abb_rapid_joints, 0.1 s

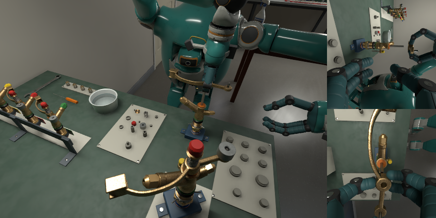R joints 147 18 -95 63 -50 89 66, 448 140 244, -2 -2 -100, -100 -8 2, 16, tips 0 -16 129, 12 16 131, -12 17 131. L joints 46 94 -27 84 -15 85 -98, 450 332 200, -3 -94 -34, -9 -34 94, 30, tips 0 24 145, 12 -23 146, -12 -23 146. Torso joints 413. Base. Camera 881 174 537, -67 -27 -69, -39 92 2
T_ROB_R: MoveAbsJ [147.2,18.1,-95.2,62.6,-50.0,88.7,66.2], vmax, fine, tool0;
T_ROB_R: g_MoveTo 15.7;
T_ROB_R: Set_thumb [0.0,-16.1,128.8];
T_ROB_R: Set_index [11.5,16.0,130.6];
T_ROB_R: Set_middle [-11.5,17.4,130.7];
T_ROB_L: MoveAbsJ [46.2,94.3,-26.8,84.0,-15.3,85.2,-97.9], vmax, fine, tool0;
T_ROB_L: g_MoveTo 30.2;
T_ROB_L: Set_thumb [0.0,24.4,145.5];
T_ROB_L: Set_index [11.5,-22.8,146.4];
T_ROB_L: Set_middle [-11.5,-23.0,146.3];
Set_torso [413.4];
Set_base [0.0,0.0,0.0];

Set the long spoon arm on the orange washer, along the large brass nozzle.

T_ROB_R: MoveAbsJ [146.2,17.3,-95.5,61.8,-50.1,89.8,64.5], vmax, fine, tool0;
T_ROB_R: g_MoveTo 0.9;
T_ROB_R: Set_thumb [0.0,-4.6,122.3];
T_ROB_R: Set_index [11.5,7.5,125.6];
T_ROB_R: Set_middle [-11.5,6.4,124.7];
T_ROB_L: MoveAbsJ [46.1,94.4,-26.7,84.1,-15.3,85.1,-97.9], vmax, fine, tool0;
T_ROB_L: g_MoveTo 30.4;
T_ROB_L: Set_thumb [0.0,24.1,145.4];
T_ROB_L: Set_index [11.5,-22.9,146.4];
T_ROB_L: Set_middle [-11.5,-22.9,146.3];
